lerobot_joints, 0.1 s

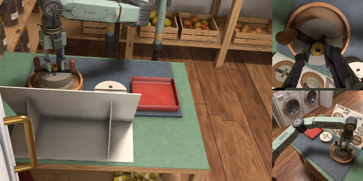R joints -15 107 83 70 77 102 79, 782 -225 124, 0 0 -100, -67 74 0, 31. Torso joints 519. Camera 1773 158 886, -77 -5 -64, -14 99 10
{"j1.pos": -14.9, "j2.pos": 106.7, "j3.pos": 82.5, "j4.pos": 70.5, "j5.pos": 76.6, "j6.pos": 102.2, "j7.pos": 79.5, "grip.pos": 26, "t1.pos": 519.3}

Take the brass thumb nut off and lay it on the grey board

{"j1.pos": -14.9, "j2.pos": 108.0, "j3.pos": 84.2, "j4.pos": 70.3, "j5.pos": 75.0, "j6.pos": 101.1, "j7.pos": 52.6, "grip.pos": 17, "t1.pos": 519.3}
